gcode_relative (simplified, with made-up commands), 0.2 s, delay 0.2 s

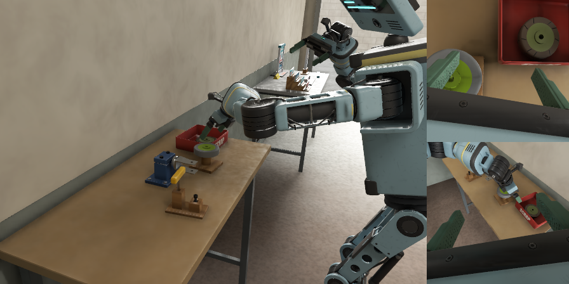R 384 -55 416, 37 83 -41, 92 -27 28, 110. L 623 215 115, 55 0 -84, -3 -100 -1, 110. Base. Camera -107 1252 593, 53 -76 -38, -81 -58 3

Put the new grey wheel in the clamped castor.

T2 G91 G1 X-12.6 Y20.6 Z-6.8 A-0.4 B-0.8 C1.6 S110.0
